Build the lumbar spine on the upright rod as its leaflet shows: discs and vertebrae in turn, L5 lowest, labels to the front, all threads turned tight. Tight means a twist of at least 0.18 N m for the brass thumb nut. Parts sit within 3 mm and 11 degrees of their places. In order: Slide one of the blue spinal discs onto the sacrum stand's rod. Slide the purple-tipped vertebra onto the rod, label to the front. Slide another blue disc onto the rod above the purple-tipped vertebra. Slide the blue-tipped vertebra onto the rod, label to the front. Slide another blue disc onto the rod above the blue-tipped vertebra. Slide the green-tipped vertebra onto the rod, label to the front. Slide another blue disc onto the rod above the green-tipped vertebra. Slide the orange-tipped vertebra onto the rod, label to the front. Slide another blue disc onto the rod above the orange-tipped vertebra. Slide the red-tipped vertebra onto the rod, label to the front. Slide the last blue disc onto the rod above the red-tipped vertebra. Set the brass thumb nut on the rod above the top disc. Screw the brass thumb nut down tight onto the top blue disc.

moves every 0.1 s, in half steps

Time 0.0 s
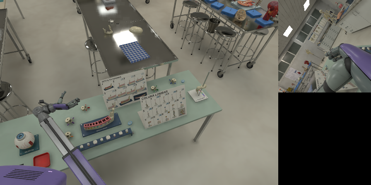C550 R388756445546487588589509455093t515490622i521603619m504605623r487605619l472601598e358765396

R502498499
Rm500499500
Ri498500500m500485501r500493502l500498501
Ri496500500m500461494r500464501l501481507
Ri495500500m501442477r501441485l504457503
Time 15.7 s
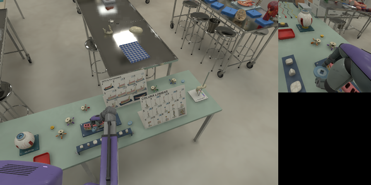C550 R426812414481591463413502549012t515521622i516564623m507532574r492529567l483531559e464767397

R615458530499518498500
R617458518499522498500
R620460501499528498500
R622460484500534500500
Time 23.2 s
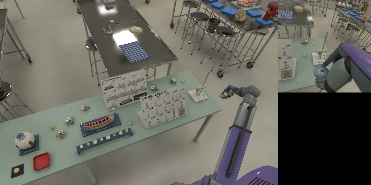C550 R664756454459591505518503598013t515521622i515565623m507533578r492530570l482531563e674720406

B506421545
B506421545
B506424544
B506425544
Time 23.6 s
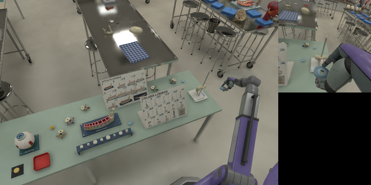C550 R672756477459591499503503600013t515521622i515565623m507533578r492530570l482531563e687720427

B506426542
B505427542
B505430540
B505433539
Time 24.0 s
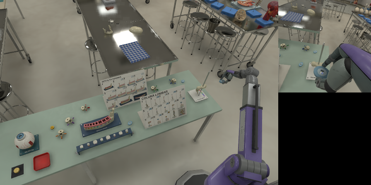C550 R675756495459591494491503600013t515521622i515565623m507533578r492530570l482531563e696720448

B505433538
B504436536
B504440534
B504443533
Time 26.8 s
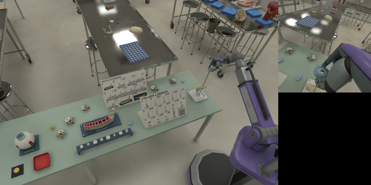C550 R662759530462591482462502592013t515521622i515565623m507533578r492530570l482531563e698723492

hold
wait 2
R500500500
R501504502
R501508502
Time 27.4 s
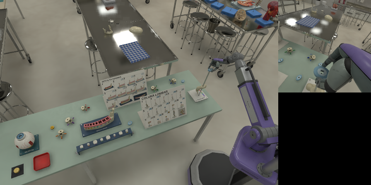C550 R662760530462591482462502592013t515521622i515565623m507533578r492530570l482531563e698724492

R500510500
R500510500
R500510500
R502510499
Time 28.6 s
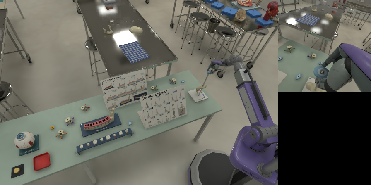C550 R662766531462591482462502592013t515521622i515565623m507533578r492530570l482531563e698729492

R502498499
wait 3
R500514500
R500534500
R499560498
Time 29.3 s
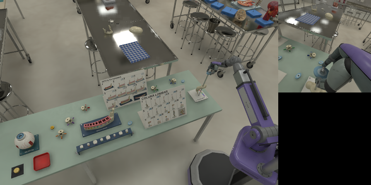C550 R662770531462591482462502592013t515521622i515565623m507533578r492530570l482531563e698731492

R499576498
R499586498501500502500
R500586500
R502586499
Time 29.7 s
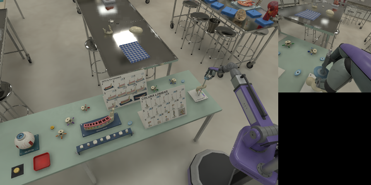C550 R662787531461590482462502592013t515521622i515565623m507533578r492530570l482531563e699745491

R500586500t502507499i501495499m500500499r500500498
R499586498t502508499l501500499
R499586498t501510499i501493499m500500497r500500496
R499578498i501492499m500500497l501500498
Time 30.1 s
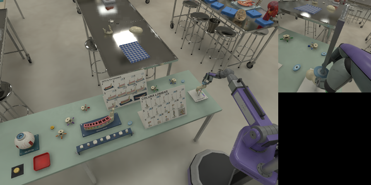C550 R662803531461590482462502592013t516521622i515565623m507533576r492530569l482531562e699758490

R500566500m500499496r500500496l501500498
R500544500
R500524500t501507499i500495499m500500499
R499510498t500503500i500499500m500500501r500500501l500500501
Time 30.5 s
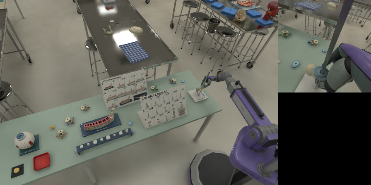C550 R662811531461590482462502592013t516521623i515564622m507533574r492530567l483531560e699766490

R499504498t500500499i500501500m500501502
Rt500499500i500501500
Ri500501500
Rt500499500i500501500
Rt500497500i500503500
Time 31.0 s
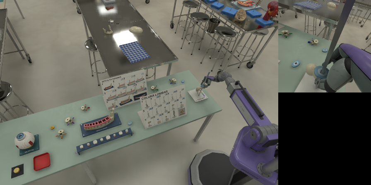C550 R661812531461591482462502592015t516519623i515566623m507534575r492530568l482531560e698767490

Rt500495499i500509500m500500503r500500503l500500502
Rt500493499i500513500m500501503
Rt500494500i500512500m500501503l501500506
Rm500501503r499501507l500501508
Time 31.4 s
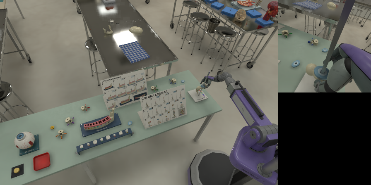C550 R661812531462591482462502592028t516513622i515578623m507534578r492530571l482531563e698767490

R502494499t499500500m500501503r499501503l500501503
R503486501t500502500m500501503r499501503l500501502
R511470503m499502506r500501503l500501502
R521454509t500502500r500501503l501501504
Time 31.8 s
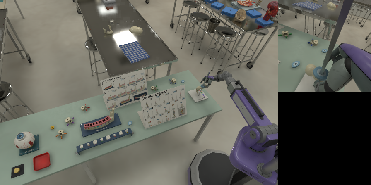C550 R662809531462591482462502592030t515513622i515580623m507535582r491531576l482531567e699765490

R532438513m500501503l500501502
R537422515m500500502l500501502
R531406508t500497500i500504500
R516392501498502501500t500493500i500507500
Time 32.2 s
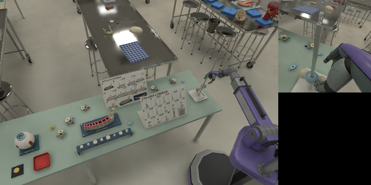C550 R668795533462591483462502592030t515514622i515581623m506536586r491532578l482532570e704753493

R502384495
R495380491
R493376490501502502500
R490378489
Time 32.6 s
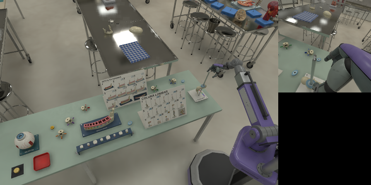C550 R668773532461591483463502593039t515507622i516588623m506536587r491532578l482533570e704735492

R482390487499504503500
R468410483498506501500
R444446475499510503500
R420482467501514502500
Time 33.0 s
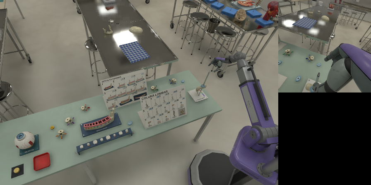C550 R664756530460590484466502594039t515507622i516588622m506536587r491532578l482533570e699721489

R399512462499518503500
R390524458499520503500
R390530458501520502500
R387530457501520502500
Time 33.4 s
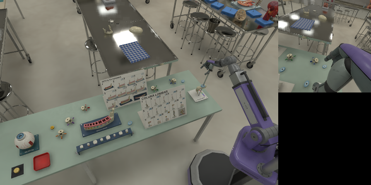C550 R645758523457590489478502597039t515507622i516588622m506536587r491532578l482533570e681724479

R390530458501520502500
R387530457501520502500
R392530457501518502500
R396528460501518502500
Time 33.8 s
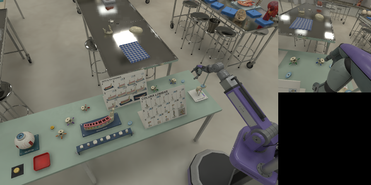C550 R621765515456590496492501600039t515507622i516588622m506536587r491532578l482533570e661730469

R413522467501516502500
R435516475501512502500
R463508485
R486502494
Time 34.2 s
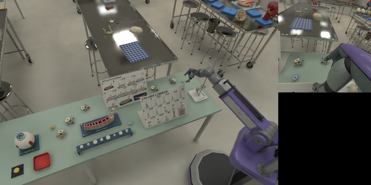C550 R607769510455589500501500600039t515507622i516588623m506536587r491532578l482533570e649733464

R496500497498500501500
hold
hold
hold
hold
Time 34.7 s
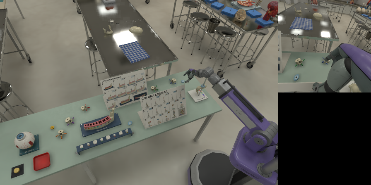C550 R607769510454589499501501600039t515507622i516588622m506536587r491532578l482533570e648733464

R504498500
R505498502
hold
hold
hold
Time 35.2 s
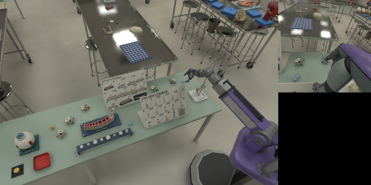C550 R607769510454589499501501600039t515507622i516588623m506536587r491532578l482533570e648733464

B501501500
B504504500
B508509500
B512514500
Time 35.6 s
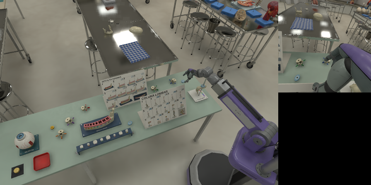C550 R604769509454589499501501600039t515507622i516588622m506536587r491532578l482533570e646733463

B516519500
B520524500
B525529499
B528533499
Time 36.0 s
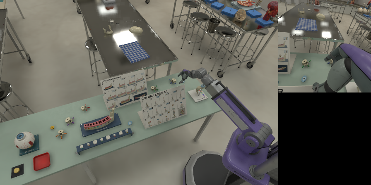C550 R593769507454589499501501600039t515507622i516588623m506536587r491532578l482533570e634733461

B532537499
B535541500
B538545499
B541548499
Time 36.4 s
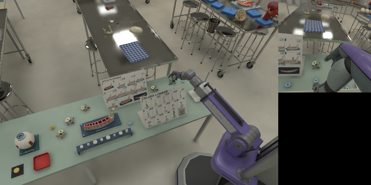C550 R572769502454589499501501600039t515507622i516588623m506536587r491532578l482533570e613733456

B543551499
B545553499
B546555499
B549557499
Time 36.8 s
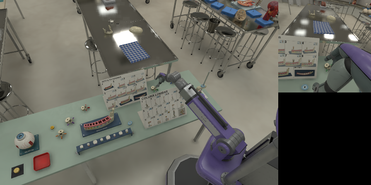C550 R545769496454589499501501600039t515507622i516588622m506536587r491532578l482533570e586733449

B550558499
B550558499
B550559499
B550559499
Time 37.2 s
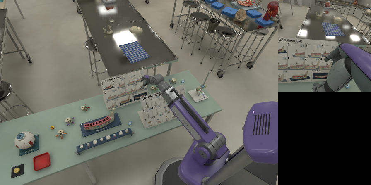C550 R510769488454589500502501600039t515507622i516588622m506536587r491532578l482533570e555733442

B550558499
B548557500
B547556500
B545553499
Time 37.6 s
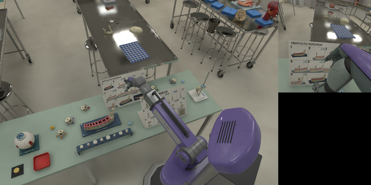C550 R480769481455589500502501600039t515507622i516588622m506536587r491532578l482533570e525733435

B544551499
B542549499
B539545499
B535541499
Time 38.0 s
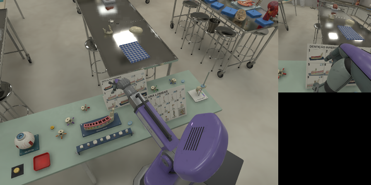C550 R455769476455589500502501600039t515507622i516588622m506536587r491532578l482533570e499733430

B532537500
B529534500
B525530499
B520525499
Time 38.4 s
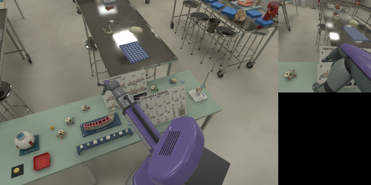C550 R438769472455589500502501600039t515507622i516588622m506536587r491532578l482533570e481733426

R504498500 B517520500
B513515500
B509510500
hold
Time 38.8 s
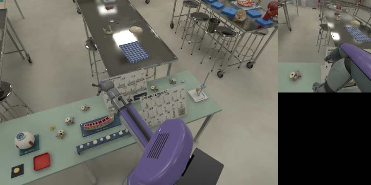C550 R431769470455589500502501600039t515507622i516588622m506536587r491532578l482533570e472733424

hold
hold
hold
hold
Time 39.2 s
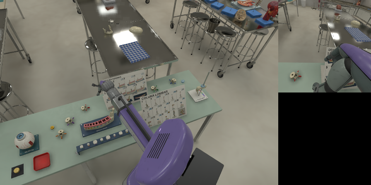C550 R431769470454589500502501600039t515507622i516588623m506536587r491532578l482533570e472733424

R491508496500502500500
R479522491500504500500
R457544482500508500500
R440560475501512502500
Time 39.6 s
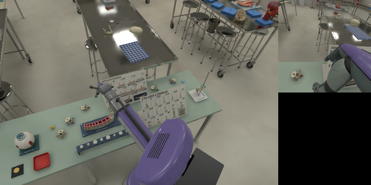C550 R426774468454589501506501600039t515507622i516588622m506536587r491532578l482533570e468736422

R423572468501514502500
R417578466501516502500
R415580467501516502500
R417580466501516502500
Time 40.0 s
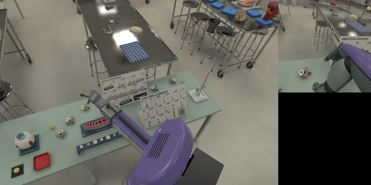C550 R412787464454589506515501599039t515507622i516588623m506536587r491532578l482533570e453748416

R416582465501516502500
R417580466501516502500
R417582466501516502500
R417582466501516502500
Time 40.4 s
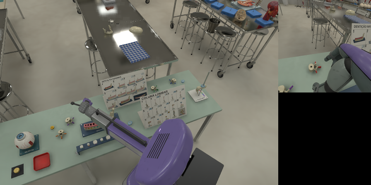C550 R393805457454588513527500596039t515507622i516588623m506536587r491532578l482533570e436762410

R417580466500516500500
R418578468500516500500
R420576467501514502500
R428570470501514502500
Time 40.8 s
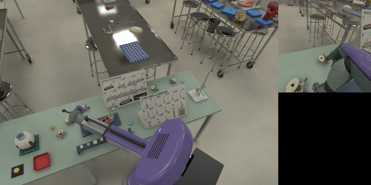C550 R377821451455588518536500593039t515507622i516588622m506536587r491532578l482533570e417775404

R444554475501510502500
R463536485498508501500
R483516493
hold
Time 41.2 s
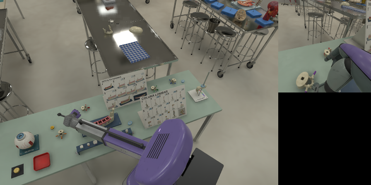C550 R370827448456588520541500591039t515507622i516588623m506536587r491532578l482533570e407782401

hold
hold
hold
R490508503
R476522506500498500500
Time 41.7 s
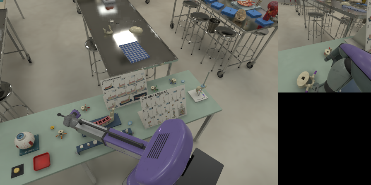C550 R369828448456588519541500591039t515507622i516588623m506536587r491532578l482533570e407782401

R454546511500496500500
R438562512
R438568512500496500500
R451564510
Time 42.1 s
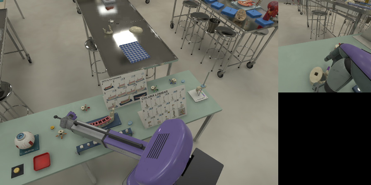C550 R358840451456588518538500592039t515507622i516588623m506536587r491532578l482533570e397792404

R474550507501498502500
R492538502
R503522501
R504510500
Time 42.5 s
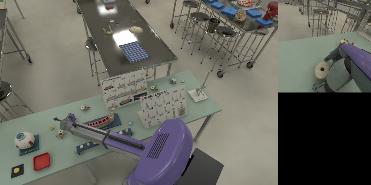C550 R356847451455587518538500593039t515507622i516588622m506536587r491532578l482533570e393800405

R503504501
hold
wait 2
R503496501500502500500t500504500i500497500
R504494503t500505500i500496500
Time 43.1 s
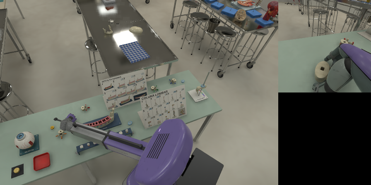C550 R356848451455587519538500592039t515508622i516587623m506536587r491532578l482533570e393800405

Ri500495500
Rt500502500i500494500
Ri499492500
Ri499492500
